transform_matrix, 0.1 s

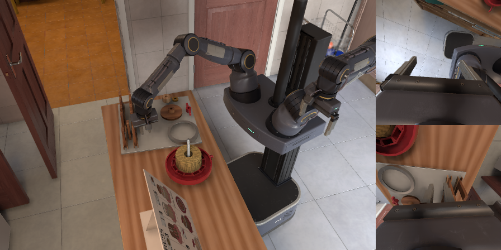R 620 -153 153, -5 -17 -98, 99 -16 -2, 23. L 180 360 404, 0 -1 -100, 0 -100 1, 110. Base. Camera 1014 874 1233, -37 -62 -69, -85 52 0
right matrix: 0.152 0.987 -0.046 0.620 0.972 -0.158 -0.174 -0.153 -0.179 -0.019 -0.984 0.153; gripper: 0.023
left matrix: 1.000 -0.001 0.004 0.180 -0.001 -1.000 -0.005 0.360 0.004 0.005 -1.000 0.404; gripper: 0.110
base: 0.000 0.000 0.000

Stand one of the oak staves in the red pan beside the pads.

right matrix: 0.267 0.963 -0.026 0.638 0.961 -0.268 -0.072 -0.198 -0.077 -0.006 -0.997 0.150
